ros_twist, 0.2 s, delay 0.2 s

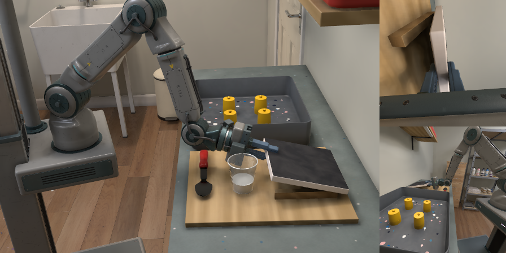R 578 -375 84, 84 -50 -23, 23 -7 97, 17. Base. Camera 96 -1356 734, 22 86 -46, 96 -28 -6

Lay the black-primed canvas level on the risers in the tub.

twist: {linear: {x: 0.001, y: 0.024, z: 0.080}, angular: {x: 0.00, y: 0.00, z: 0.00}}
gripper: {position: 0.009}
cmd_vel: {linear: {x: 0.000, y: 0.000}, angular: {z: 0.00}}
